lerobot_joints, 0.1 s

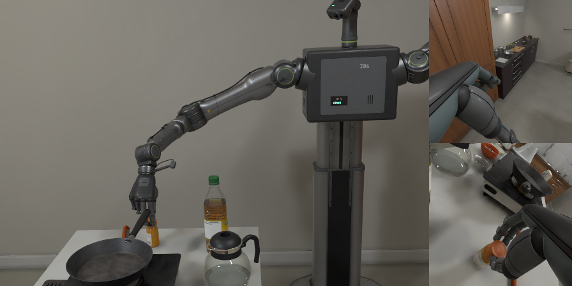R joints -3 67 69 86 -46 -28, 489 -785 955, 0 0 -100, 100 -2 0, 29, tips 18 31 148, 29 78 149, 7 78 148, -12 51 67, -26 50 60. L joints 46 121 138 92 -81 114, 431 417 1534, 49 -24 -84, -62 -77 -14, 114, tips 18 13 147, 25 -124 148, 5 -124 149, -15 -125 145, -33 -123 122. Torso joints 888. Camera 1987 -413 1656, -96 -8 -27, -7 100 -6
{"right_j1.pos": -2.6, "right_j2.pos": 67.4, "right_j3.pos": 68.6, "right_j4.pos": 86.2, "right_j5.pos": -45.6, "right_j6.pos": -27.6, "right_grip.pos": 26, "right_thumb_x.pos": 17.8, "right_thumb_y.pos": 30.6, "right_thumb_z.pos": 147.6, "right_index_x.pos": 29.2, "right_index_y.pos": 77.6, "right_index_z.pos": 148.7, "right_middle_x.pos": 6.6, "right_middle_y.pos": 77.9, "right_middle_z.pos": 147.9, "right_ring_x.pos": -11.9, "right_ring_y.pos": 51.1, "right_ring_z.pos": 66.8, "right_little_x.pos": -26.2, "right_little_y.pos": 49.7, "right_little_z.pos": 60.4, "left_j1.pos": 45.5, "left_j2.pos": 120.6, "left_j3.pos": 138.2, "left_j4.pos": 92.0, "left_j5.pos": -80.9, "left_j6.pos": 114.4, "left_grip.pos": 100, "left_thumb_x.pos": 17.9, "left_thumb_y.pos": 12.6, "left_thumb_z.pos": 147.0, "left_index_x.pos": 25.1, "left_index_y.pos": -124.1, "left_index_z.pos": 148.4, "left_middle_x.pos": 4.8, "left_middle_y.pos": -124.5, "left_middle_z.pos": 149.1, "left_ring_x.pos": -14.9, "left_ring_y.pos": -125.3, "left_ring_z.pos": 144.6, "left_little_x.pos": -33.4, "left_little_y.pos": -123.0, "left_little_z.pos": 122.4, "t1.pos": 888.3}

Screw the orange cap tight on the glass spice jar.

{"right_j1.pos": -4.8, "right_j2.pos": 66.2, "right_j3.pos": 74.2, "right_j4.pos": 69.5, "right_j5.pos": -42.5, "right_j6.pos": -2.2, "right_grip.pos": 13, "right_thumb_x.pos": 21.6, "right_thumb_y.pos": 64.0, "right_thumb_z.pos": 136.5, "right_index_x.pos": 26.3, "right_index_y.pos": 61.6, "right_index_z.pos": 144.0, "right_middle_x.pos": 7.1, "right_middle_y.pos": 63.2, "right_middle_z.pos": 142.5, "right_ring_x.pos": -12.0, "right_ring_y.pos": 51.4, "right_ring_z.pos": 66.7, "right_little_x.pos": -25.8, "right_little_y.pos": 49.8, "right_little_z.pos": 60.3, "left_j1.pos": 43.2, "left_j2.pos": 123.8, "left_j3.pos": 137.8, "left_j4.pos": 92.4, "left_j5.pos": -77.1, "left_j6.pos": 114.4, "left_grip.pos": 100, "left_thumb_x.pos": 17.9, "left_thumb_y.pos": 12.6, "left_thumb_z.pos": 147.0, "left_index_x.pos": 25.1, "left_index_y.pos": -124.1, "left_index_z.pos": 148.4, "left_middle_x.pos": 4.8, "left_middle_y.pos": -124.5, "left_middle_z.pos": 149.1, "left_ring_x.pos": -14.9, "left_ring_y.pos": -125.3, "left_ring_z.pos": 144.6, "left_little_x.pos": -33.4, "left_little_y.pos": -122.9, "left_little_z.pos": 122.4, "t1.pos": 887.4}
